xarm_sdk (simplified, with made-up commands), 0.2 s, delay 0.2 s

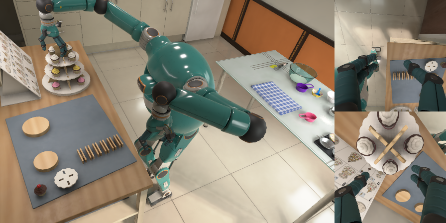R 513 -395 245, 1 0 -100, -72 69 0, 93, tips 0 -56 146, 12 54 147, -12 54 147. L 294 381 284, 0 1 -100, 100 1 0, 60, tips 0 39 145, 12 -38 147, -12 -38 146. Base. Camera 599 854 981, -41 -60 -69, -88 46 13
right.set_servo_cartesian([513.0, -394.9, 244.6, -179.8, 0.2, -134.0])
right.set_gripper_position(629)
right.move_thumb(0.0, -56.0, 145.9)
right.move_index(11.5, 54.4, 146.8)
right.move_middle(-11.5, 54.5, 147.1)
left.set_servo_cartesian([294.0, 381.1, 283.7, 179.8, -0.6, 90.6])
left.set_gripper_position(401)
left.move_thumb(0.0, 38.7, 145.3)
left.move_index(11.5, -38.2, 146.9)
left.move_middle(-11.5, -37.6, 146.3)
base.move(0.0, 0.0, 0.0)

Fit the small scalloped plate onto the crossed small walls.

right.set_servo_cartesian([512.9, -395.4, 249.2, -179.8, 0.1, -134.0])
right.set_gripper_position(673)
right.move_thumb(0.0, -59.3, 145.6)
right.move_index(11.5, 57.9, 146.4)
right.move_middle(-11.5, 58.0, 146.7)
left.set_servo_cartesian([294.2, 380.9, 283.6, 179.8, -0.6, 90.6])
left.move_thumb(0.0, 39.0, 145.4)
left.move_index(11.5, -37.5, 146.2)
left.move_middle(-11.5, -38.0, 146.3)
base.move(-0.2, 0.0, 0.0)
